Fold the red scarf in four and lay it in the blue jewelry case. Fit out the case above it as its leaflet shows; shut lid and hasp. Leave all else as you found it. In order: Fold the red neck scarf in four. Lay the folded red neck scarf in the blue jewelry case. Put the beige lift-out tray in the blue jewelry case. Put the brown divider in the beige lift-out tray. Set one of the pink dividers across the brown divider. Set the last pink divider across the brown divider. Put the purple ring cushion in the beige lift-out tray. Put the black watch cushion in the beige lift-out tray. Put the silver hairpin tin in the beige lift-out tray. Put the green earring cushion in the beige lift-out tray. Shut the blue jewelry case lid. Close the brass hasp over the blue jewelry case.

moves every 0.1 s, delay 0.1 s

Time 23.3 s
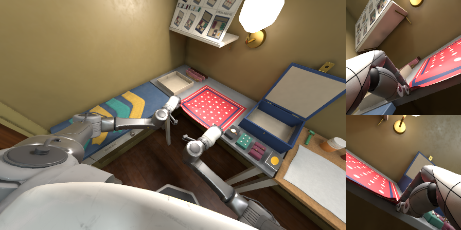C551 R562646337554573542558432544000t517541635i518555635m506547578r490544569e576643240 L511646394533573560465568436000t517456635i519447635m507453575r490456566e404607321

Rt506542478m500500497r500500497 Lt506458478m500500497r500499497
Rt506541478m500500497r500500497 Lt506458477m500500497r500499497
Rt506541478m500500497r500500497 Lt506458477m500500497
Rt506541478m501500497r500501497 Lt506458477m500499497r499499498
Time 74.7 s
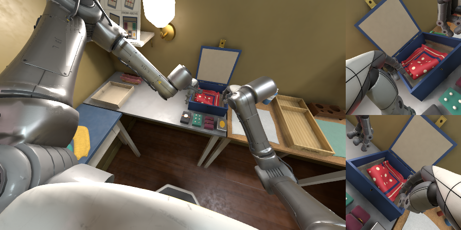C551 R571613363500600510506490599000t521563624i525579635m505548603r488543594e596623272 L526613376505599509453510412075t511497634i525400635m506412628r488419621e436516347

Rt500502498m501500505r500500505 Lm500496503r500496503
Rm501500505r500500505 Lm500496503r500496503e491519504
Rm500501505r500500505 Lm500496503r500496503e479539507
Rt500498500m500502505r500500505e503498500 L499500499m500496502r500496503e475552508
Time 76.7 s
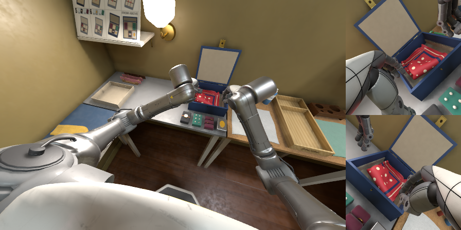C551 R571613363500600510506490599000t521563625i525579635m506557631r489553625e597623272 L525613376505600508452510413081t511498633i525400635m506401635r489400631e439612328

Rm501504504r500503504
Rr500504503
Rr500503502
hold
Rr500501501 B503502507
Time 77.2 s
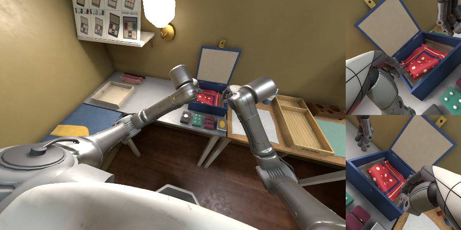C551 R571613363500600510506490599000t521563625i525579635m507561635r489558630e597622272 L526613376504600509453510413081t511498633i525400635m506401635r489400631e444617324

B508505520
B515509536
B521513550
B525517562
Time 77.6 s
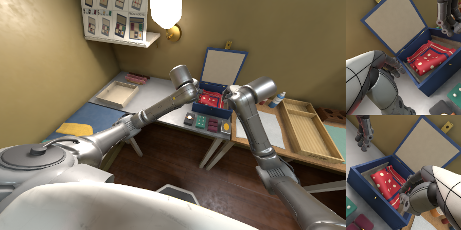C551 R571613363500599510506490599000t521563625i525579635m507562635r489559631e596623273 L525613377504599509453510413081t511498633i525400635m506401635r489400631e444617325

B528519570
B529520574
B529519573
B527518569
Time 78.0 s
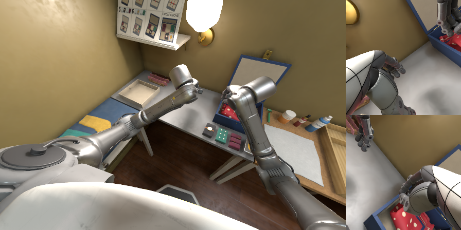C551 R571613363500600510506490599000t521563625i525579635m507562635r489559631e596622272 L525613376504600509453510413081t511498633i525400635m506401635r489400631e444617324

B524516561
B520513549
B514509535
B508505520
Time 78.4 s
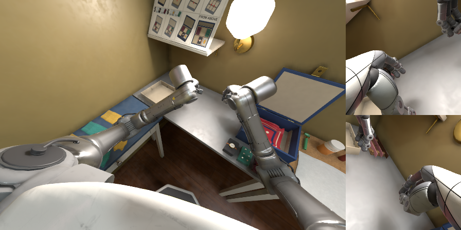C551 R571613362501600510506490599000t521563625i525579635m507562635r489559631e597622271 L526613375505600509452510413081t511498633i525400635m506401635r489400631e445617323

hold
hold
hold
hold
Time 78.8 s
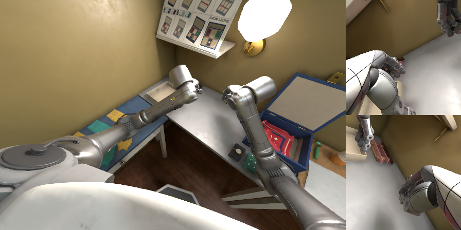C551 R571613363501600510506490599000t521563625i525579635m507562635r489559631e597622272 L526613376505600509452510413081t511498633i525400635m506401635r489400631e444617324

hold
hold
hold
R499499499 L499499499
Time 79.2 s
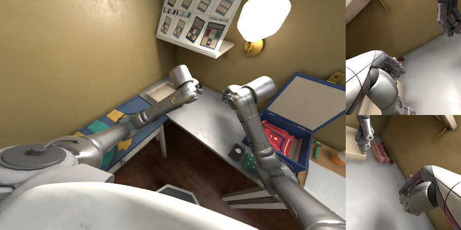C551 R571613363500600510506490599000t521563625i525579635m507562635r489559631e597622272 L526613376504600509453510413081t511498633i525400635m506401635r489400631e444617324

R492500502500500499500 L494500503500502500500
R483501505501501498500 L488501509501504501500
R469503510502501496500 L478503517502507501500
R457505514502501495500 L470505523502510501500
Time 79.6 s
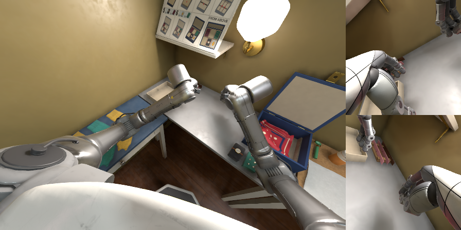C551 R568613364502599510506490599000t521563625i525579635m507562635r489559631e594622274 L523614378504600509450510414081t511498633i525400635m506401635r489400631e441616324

R448506517502501494500e473495521 L464505527503512501500
R445506518503502494500e480488525 L462505529503512502500
R445506518503502494500e487481528 L461506530503512502500
R446506518503502494500e491474532 L462506530503512502500
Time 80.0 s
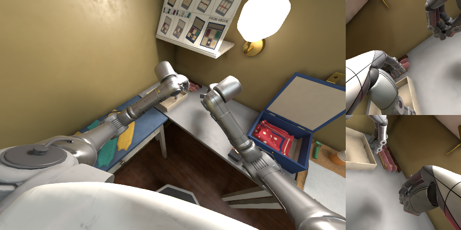C551 R549616371510599513507486599000t521563625i525579635m507562635r489559631e585620282 L510616389503599512437511423081t511498633i525400635m506401635r489400631e428613325

R446506518503501494500e491467535 L462505530503513501500
R447507518503501494500e481469533 L462506529503513501500
R448509518502501495500e467479526 L462508529503511501500
R448512517502501497500e457488519 L463510529503508501500
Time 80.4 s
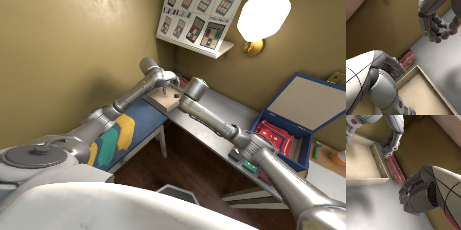C551 R527619379520597516508482598000t521563625i525579635m507562635r489559631e580608295 L494619401503599515423512437081t511498633i525400635m506401635r489400631e413607325

R450516516502501498500e455492513 L465514528502505501500
R452520516e457490511 L466517527501503501500
R455522515e465483513 L468519525
R458522514e472475516 L471518523
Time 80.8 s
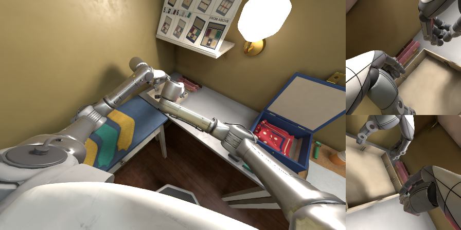C551 R507626386525595517509480598000t521563625i525579635m507562635r489559631e562604302 L480625414503598517418512444081t511498633i525400635m506401635r489400631e407603325

R469516510e480475514 L479514517
R481510506e486481510 L486509511
R491504502e493490505 L494503504
hold
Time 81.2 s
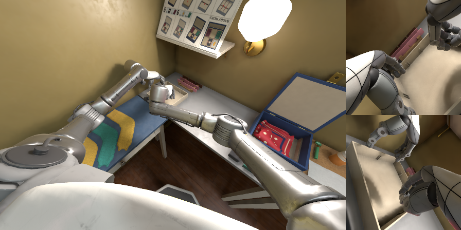C551 R493633391525595518509479597000t521563625i525579635m507562635r489559631e553594307 L470632422503598517418512445081t511498633i525400635m506401635r489400631e406601325

hold
hold
L500499499
hold
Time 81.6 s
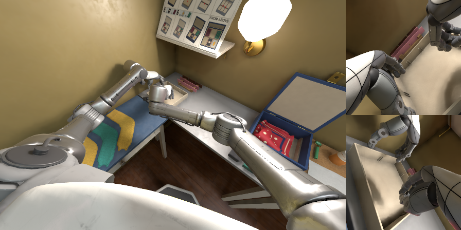C551 R492634392524595518509479597000t521563625i525579635m507562635r489559631e552594308 L469632422503598518418512444081t511498633i525400635m506401635r489400631e405601325

R502503500499500501500 L502503500499500501500
R504509502497500503500e504494503 L504509502497500503500
R506515504495500505500e506489506 L506516504495500505500
R507518505494500506500e506489506 L506520505495500506500
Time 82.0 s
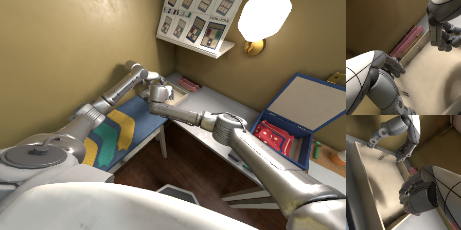C551 R493636392523596516509481598000t521563625i525579635m507562635r489559631e553593308 L470634423501599516418510444081t511498633i525400635m506401635r489400631e407601327

R505518503495500506500e505492504 L504520504495500505500
R503517500496500505500e504492504 L502518502496500504500
R503512497497500503500e504494503 L499512501
R505505495e505498501 L496506502499500501500
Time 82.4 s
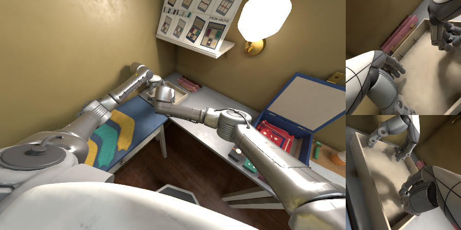C551 R494644393516598509510489599000t521563625i525579635m507562635r489559631e556589310 L471643424494600508417500444081t511498633i525400635m506401635r489400631e413600330

R506501493 L495501504
R507500492 L495499505
R505498494 L496498503
R505496497r499495498 L496496502t500501501
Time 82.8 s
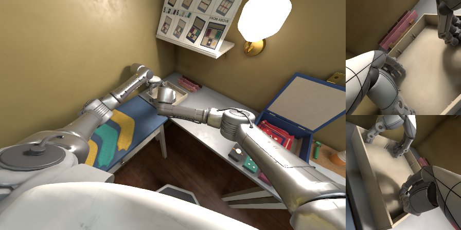C551 R495646391514599508510491599000t521563625i525579635m507562635r489563632e559589310 L469645426494600507417499444080t511496634i525400635m506401635r489400631e414599331

R504494498r499489496 L496493501t500503501r498503500
R504491498500501500500r499487495 L497489501501500501500t499506500r497505500
R504491498 L497489500t499510499r496507500
R504494498 Lt499511498r496508500
